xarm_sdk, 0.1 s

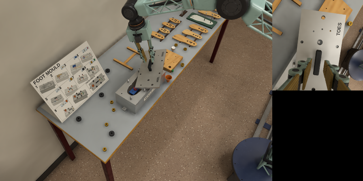R 969 207 210, -26 -13 -96, -87 -39 29, 34. Base. Camera 434 1081 1187, 36 -50 -79, -81 -59 1
arm.set_servo_cartesian([969.3, 206.6, 209.7, 163.1, -0.7, -65.9])
arm.set_gripper_position(164)
base.move(0.0, 0.0, 0.0)

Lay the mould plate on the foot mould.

arm.set_servo_cartesian([965.5, 205.0, 194.7, 163.1, -0.7, -65.4])
base.move(0.0, 0.1, 0.0)
